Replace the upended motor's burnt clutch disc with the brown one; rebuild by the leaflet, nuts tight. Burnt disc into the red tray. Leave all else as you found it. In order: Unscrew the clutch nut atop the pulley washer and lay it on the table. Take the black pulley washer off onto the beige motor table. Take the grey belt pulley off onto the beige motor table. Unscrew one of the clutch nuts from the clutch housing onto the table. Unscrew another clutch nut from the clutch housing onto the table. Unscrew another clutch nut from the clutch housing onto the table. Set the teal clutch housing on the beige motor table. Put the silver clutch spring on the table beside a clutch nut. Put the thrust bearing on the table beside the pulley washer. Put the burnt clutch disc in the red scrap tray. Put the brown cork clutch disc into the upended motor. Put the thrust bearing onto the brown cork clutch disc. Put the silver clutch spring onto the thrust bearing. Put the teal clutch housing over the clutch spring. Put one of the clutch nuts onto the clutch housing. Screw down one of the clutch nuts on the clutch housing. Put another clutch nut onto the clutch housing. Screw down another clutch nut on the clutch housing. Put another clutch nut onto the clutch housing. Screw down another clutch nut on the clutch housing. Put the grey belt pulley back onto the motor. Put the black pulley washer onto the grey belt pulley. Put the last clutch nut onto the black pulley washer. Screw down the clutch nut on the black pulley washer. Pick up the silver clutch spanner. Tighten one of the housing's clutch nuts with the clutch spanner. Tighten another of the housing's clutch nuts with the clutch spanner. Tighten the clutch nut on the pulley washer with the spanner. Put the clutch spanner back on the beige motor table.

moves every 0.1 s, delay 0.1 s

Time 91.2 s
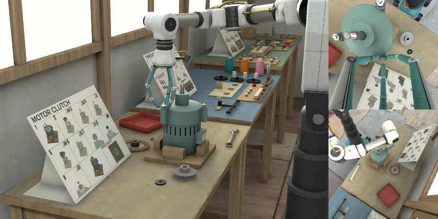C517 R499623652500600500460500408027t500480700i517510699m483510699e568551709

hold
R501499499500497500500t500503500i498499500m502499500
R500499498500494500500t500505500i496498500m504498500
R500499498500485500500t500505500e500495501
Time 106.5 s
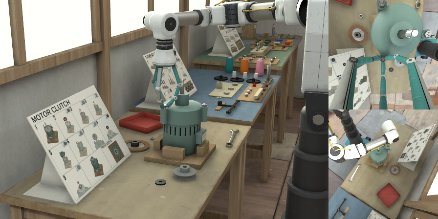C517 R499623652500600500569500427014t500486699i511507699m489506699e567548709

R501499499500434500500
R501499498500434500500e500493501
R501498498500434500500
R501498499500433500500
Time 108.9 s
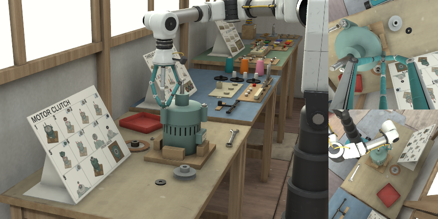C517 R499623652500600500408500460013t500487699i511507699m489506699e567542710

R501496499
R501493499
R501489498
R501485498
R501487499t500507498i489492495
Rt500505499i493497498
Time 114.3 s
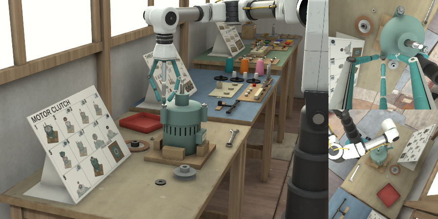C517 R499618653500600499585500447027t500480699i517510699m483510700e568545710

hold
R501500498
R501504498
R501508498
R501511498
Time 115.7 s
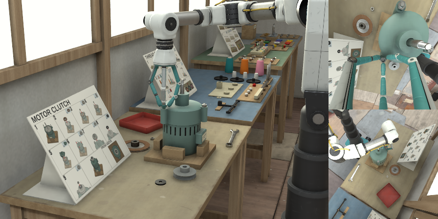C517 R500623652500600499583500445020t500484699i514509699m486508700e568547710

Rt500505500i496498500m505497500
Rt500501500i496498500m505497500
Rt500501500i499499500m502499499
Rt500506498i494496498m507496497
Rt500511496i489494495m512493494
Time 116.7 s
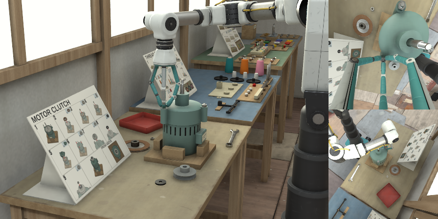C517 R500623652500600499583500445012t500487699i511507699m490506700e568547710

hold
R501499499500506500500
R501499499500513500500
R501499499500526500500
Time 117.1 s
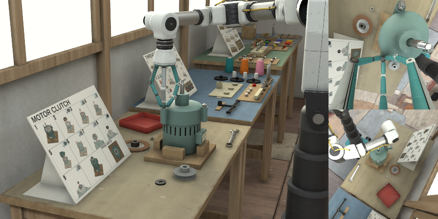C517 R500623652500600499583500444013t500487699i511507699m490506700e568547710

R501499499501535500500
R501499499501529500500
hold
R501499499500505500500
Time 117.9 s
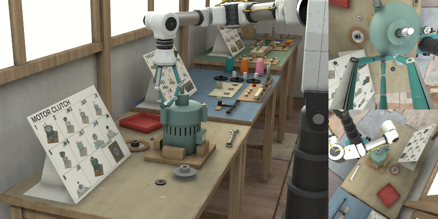C517 R499623652500600500555500416013t500487699i511507699m490506700e568548710

R501500499500468500500
R501499499500452500500e500495501
R501499499500440500500
R500499499500436500500t500510497i490493496m512493495
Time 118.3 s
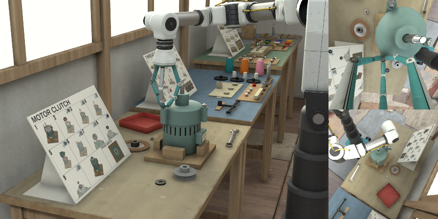C517 R500623652500600500574500432013t500487699i511507699m489506700e568548710

R501499499500435500500i488492495m514492494
R501499498500435500500t500511496
R501499498500435500500
R500499498500435501500
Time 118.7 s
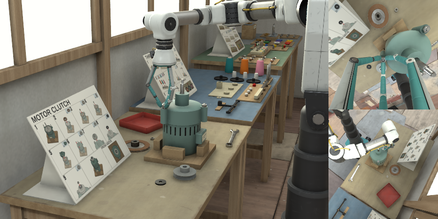C517 R500623652500600500599500513012t500487699i511506699m490506699e567546710

R500499499500435501500i487492495
R501499499500435500500e500493501
R501499499500435500500
R500499499500435500500
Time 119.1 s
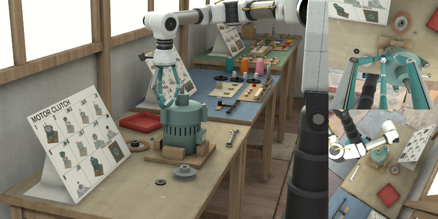C517 R500623652500600500567500574012t500488699i511507699m490506699e567545710

R501499498500435500500
R501499499500438500500
R501499498500457500500
R500499499500478500500
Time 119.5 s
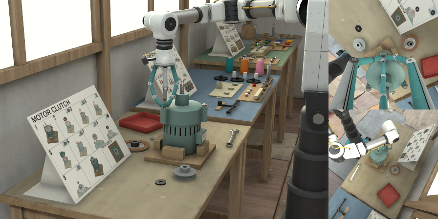C517 R500623652501600500494500600012t500488699i511507699m490506699e567544710

hold
Rt500507498i491495496m509493496
R501499498
hold
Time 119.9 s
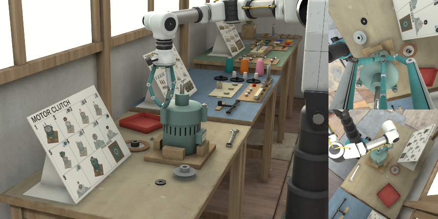C517 R499623652501600500466500594012t500488699i511507699m490506699e567544710

hold
hold
R501499498
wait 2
R501496498
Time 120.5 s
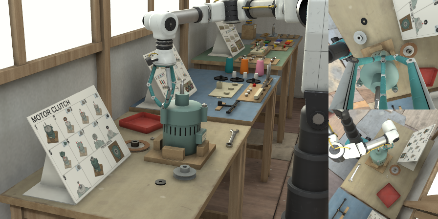C517 R500623652501600500466500594013t500487699i511507699m489506699e566544710

R501493498
R501489498
R501487498
R501490499
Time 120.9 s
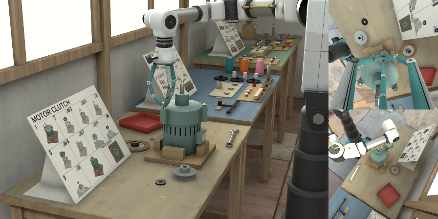C517 R500621652501600500466500594013t500487699i511507699m489506699e566543710

hold
Ri492493497m511494496
hold
hold
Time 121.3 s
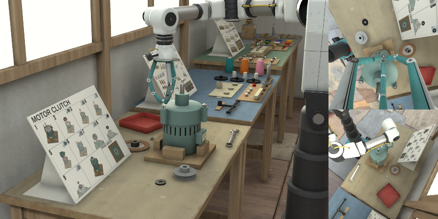C517 R500619652501600500466500594013t500487699i511507699m490506699e566542710

hold
Ri490494496m510493496
hold
R500499499
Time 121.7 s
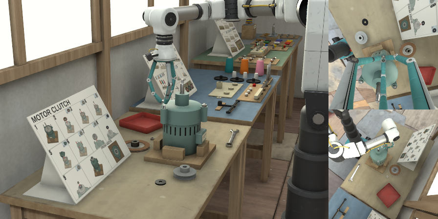C517 R500619652501600500466500594013t500487699i512506699m490506699e567542710

hold
hold
hold
R501490499
R500481498500502500500
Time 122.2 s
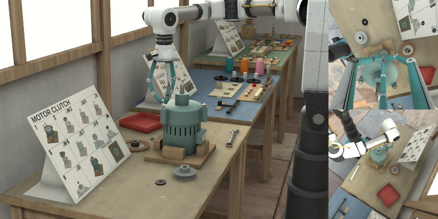C517 R500619652501600500466500594013t500487699i512506699m490506699e566542710

R497479495500506501500
R495484491500511500500
R492492486500516500500
R489498483500520500500
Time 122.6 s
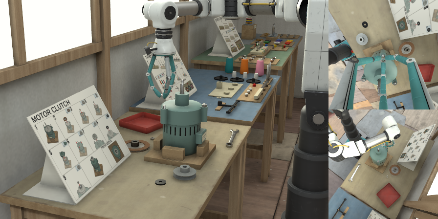C517 R499613651500600500472500596013t500487699i512506699m490506699e565539709

R488503482500522500500
R489506483500523500500t500507498i490495496m509493496
R490508484500524500500
R490509485500524501500
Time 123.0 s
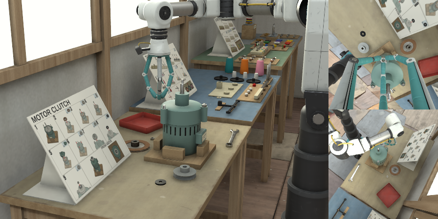C517 R494614646501600500498500600013t500487699i511507699m490506699e560540705

R491511486501524501500
R491513487501524501500
R492515488500524500500
R493516488500523500500
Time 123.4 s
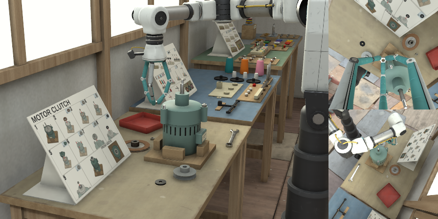C517 R491618641500600500527500596013t500487699i511507699m489506699e556543700

R494517489500523500500
R494517489500523501500
R494518490500524501500
R494518490500524501500e494509491
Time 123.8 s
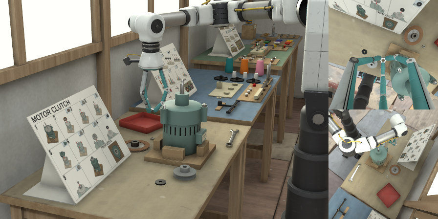C517 R488624637500600500554500584013t500487699i511507699m489506699e553546697

R494518490500523500500i492494497m511494496e494507491
R494518491500523500500
R495519491500523500500
R496519492500524501500
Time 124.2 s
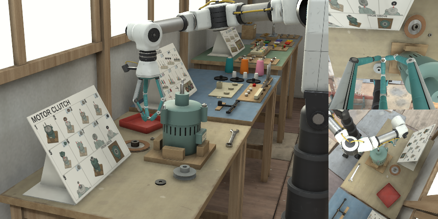C517 R485631634500600500576500565013t500487699i511507699m490506699e551549694

R497519494500524501500
R497519495500524500500
R498520495500523500500
R498520495500523500500
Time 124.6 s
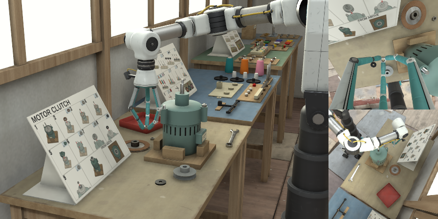C517 R484638632500600499592500540013t500487699i511506699m490506699e550553691

R499519496500523500500
R499519497500524500500
R499518497500524501500
R500518498501524501500
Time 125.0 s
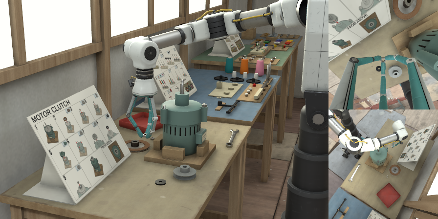C517 R483645631500600499599500512013t500487699i511506699m490506699e550557689

R500517498501523500500
R500518498500523500500
R500521498500522500500
R501524498500520500500
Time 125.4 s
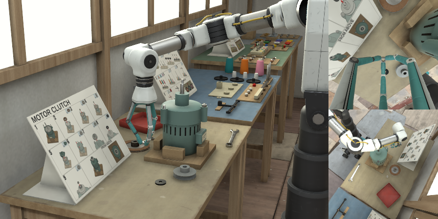C517 R483651631500600500599500487013t500487699i511506699m490506699e550561687

R501526498500515500500
R501527498500509500500
R500526499
R500524499
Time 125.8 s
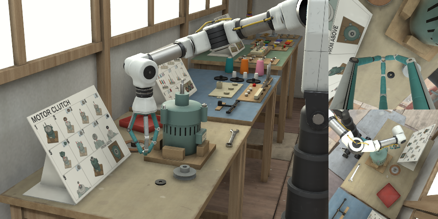C517 R483661630500600499593499464013t500487699i511506699m490506699e550566685

R501522499
R501521499500500501500
R501521499i490495497m510493496
R500519499
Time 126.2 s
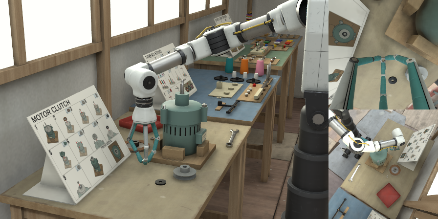C517 R483670630500600499593499463013t500487699i511506699m490506699e550571682

R501512499
R501506499
hold
hold
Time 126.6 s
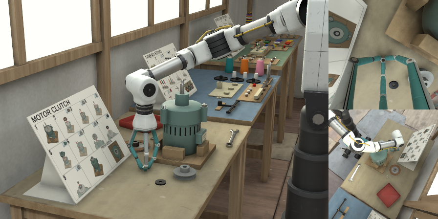C517 R483675630500600499593500463013t500487699i511507699m489506699e551573681

hold
Rt500504499i495497498m505497498
Rt500499500i499500500m500499500
Ri501501500m499500500
Rt500499500i501501500m498501500
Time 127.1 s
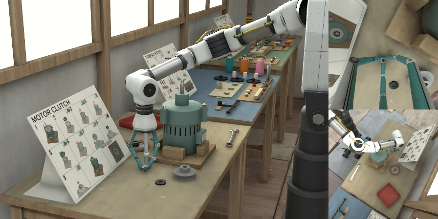C517 R482675630500600499593500463014t500486699i511507699m489506699e551573681

Rt500498500i502501500m498501500
R501499499t500497500i502501500m497502500
Rt500496500i504502500m496503500
Rt500498500
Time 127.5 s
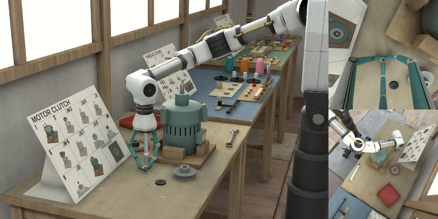C517 R482675630500600499593500463018t500483699i513508699m487507699e551573681

Ri502501500
hold
hold
Rt500499500
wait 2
R501490499
R501479499
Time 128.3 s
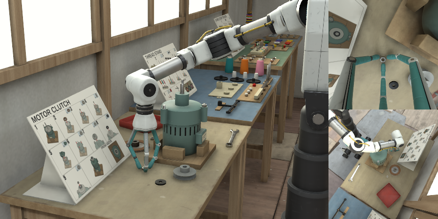C517 R483675630500600499593500463026t500480700i516510699m484509699e551573681

R500463499
R501453499500501499500
R501449499500505500500
R502451500501509499500
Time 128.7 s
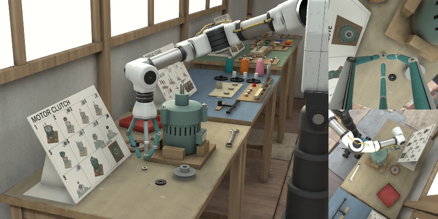C517 R483662631500600499592500462026t500480700i516510699m484509699e551568684

R503453500501515499500
R503453500500519499500
R505452501500522500500
R508450503500523500500
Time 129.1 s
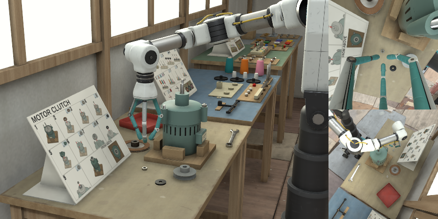C517 R483645631500600500584500445026t500480700i516510699m484509699e550561688

R514450506500523500500
R519451509500523499500
R525454512500523499500
R529456513500523499500
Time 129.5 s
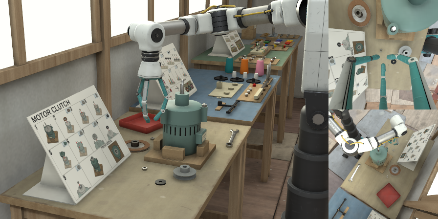C517 R488628634499600500565500424026t500480700i516510699m484509699e553553694

R532458515500523499500
R534461516500523499500
R537465518500523499500
R539467519500523499500e528484527
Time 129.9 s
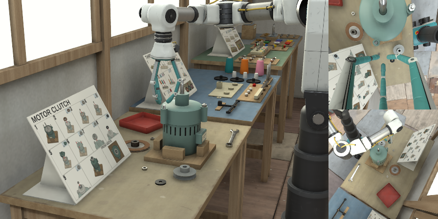C517 R498615638499600499544500410026t500480700i516510699m484509699e560548703

R541470520500523499500
R542473521500523499500
R544480521500523499500
R545487522501523499500
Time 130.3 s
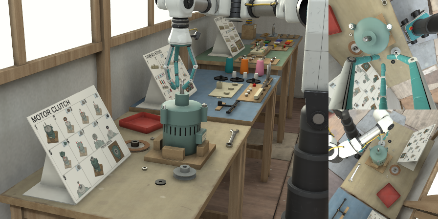C517 R514603647499600499513500401026t500480700i516510699m484509699e570542713

R544498522500523499500
R541508520500522499500
R534520517500521499500
R526528512500519499500
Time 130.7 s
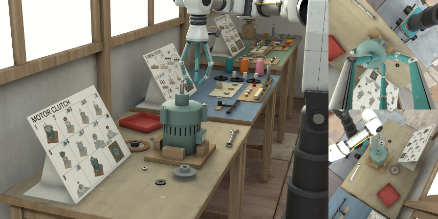C517 R529603655499600500485500401026t500480700i516510699m484509699e585542721

R518525507500516499500
R512518504500512499500
R507514502501507500500
R504516501500504500500
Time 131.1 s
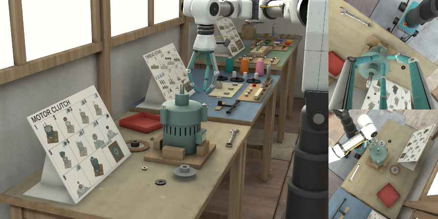C517 R536611658500600500467500406026t500480700i516510699m484509699e593545724

R502519499
R501519499500501500500
R501513499
hold
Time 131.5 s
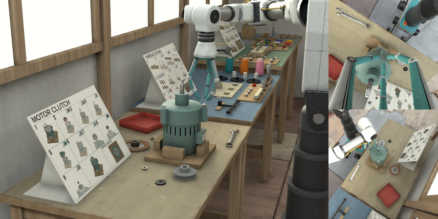C517 R536618658500600500464500407026t500480700i516510699m484509699e595547724

hold
hold
R500504498
R500509498
R501512498
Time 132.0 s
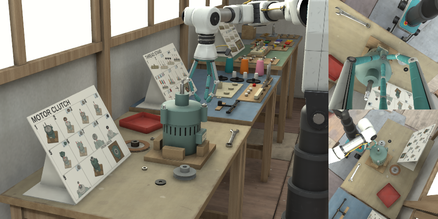C517 R536619658500600500464500407026t500480700i516510699m484509699e595548724

R501512499
hold
hold
R501500498
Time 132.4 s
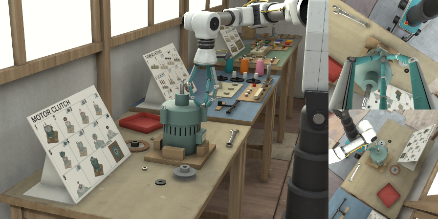C517 R536624658500600500464500407026t500480700i516510699m484509699e595550724

hold
hold
Rt500503500i498499500m502499500
Rt500505500i496497500m504498500
Rt500505500m504498500
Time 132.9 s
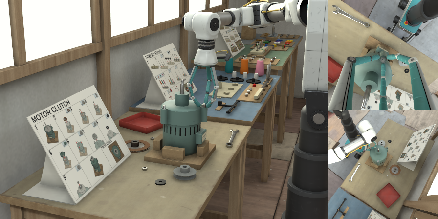C517 R536624658500600500464500407025t500481699i516510699m484509699e595550724

Rt500505500i496498500m504498500
Rt500505500i496498500m504497500
Rt500501500i496498500m504497500
Rt500503499i497498499m504498499
Rt500507497i492495496m509495496
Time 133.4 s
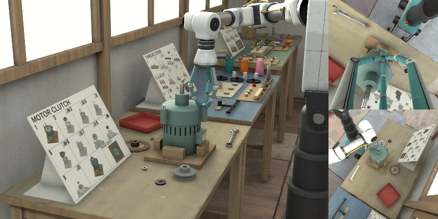C517 R536624658500600500464500407014t500487700i512507700m488507700e595550724

Rt500512496i487492494m514492494
Ri486492494
Rt500511496
hold
Rm513492494
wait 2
R500499499500495500500
R500499499500486500500
R500499499500468500500e502494502
R500499499500451500500
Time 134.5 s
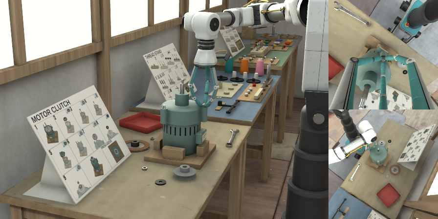C517 R536624658500600500474500403012t500488699i511507699m489506699e595550724

R500498499500439500500
R500498499500435500500
R501499498500434501500
R501499498500433501500t500509497i488490495e504495502
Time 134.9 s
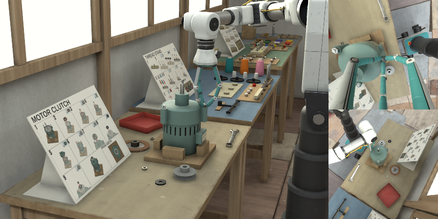C517 R536624658500600499545499411012t500488699i511507699m489506699e595548724

R501499498500433501500m514493495
R500499499501433500500
R500498499501434500500
R500498499500434500500e502496501
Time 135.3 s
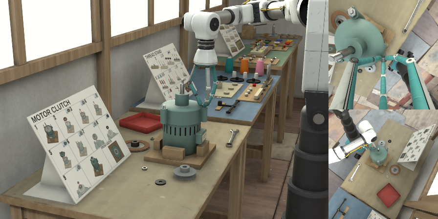C517 R536624658500600500596500472012t500488699i511507699m489506699e595547724

R501499499500434500500
R501499499500433500500
R501499499500433500500e503495502
R500499499500433500500t500510497m515493494
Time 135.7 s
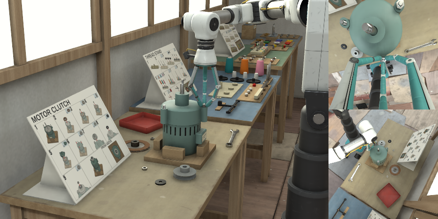C517 R536624658500600500586500551012t500488699i511507699m489506699e594546724

R500499499500434500500
R501499499500434500500
R501499499500434500500e503495502
R500499499500433500500
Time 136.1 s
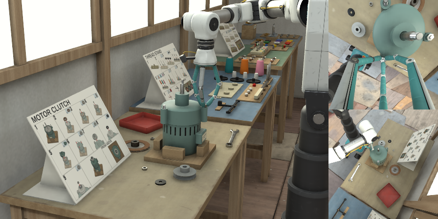C517 R536624658501600500522500597012t500488699i511506699m489506699e594545724

R500498499500433500500
R500499499500433500500
R500499499500434500500
R500499499500434500500e504494503
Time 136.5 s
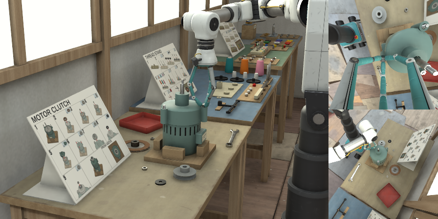C517 R536624658501600500444500583012t500487699i511506699m489506699e593543724

R500499499500433500500
R500498499500433500500
R501499499500433500500
R501499499500437500500
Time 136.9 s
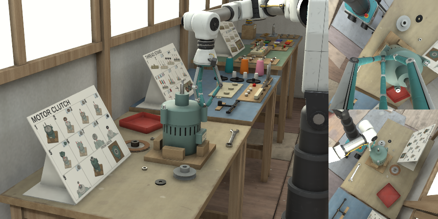C517 R536624658500600500401500516012t500487699i511506699m490506699e593542724

R501499499500456500500
hold
hold
R500499499500499500500
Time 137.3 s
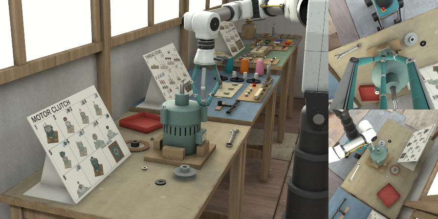C517 R536624658500600500405500468012t500487699i511506699m490506699e594542724

hold
hold
R501499498500502500500t500508497i490494496m510495496
R501499498500506500500t500503499i496498499m503498499
